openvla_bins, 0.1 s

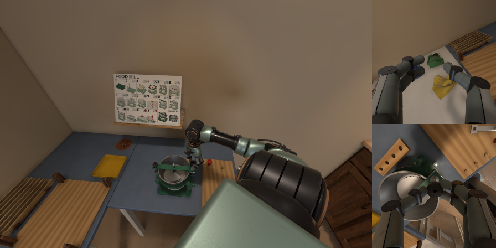R 38 204 762, 0 76 65, 70 46 -55, 21, tips 0 -20 145, 12 19 146, -12 19 147. L -585 443 299, -91 11 40, 36 -25 90, 32, tips 0 25 145, 12 -24 147, -12 -24 147. Base. Head -48 40. Camera 896, 0 -77 -64

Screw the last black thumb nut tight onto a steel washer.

128 128 128 128 128 128 12 128 128 128 128 128 128 128 128 128 128 128 128 128 128 128 66 128 128 128 128 128 128 128 128 128 128 128 128 128 128
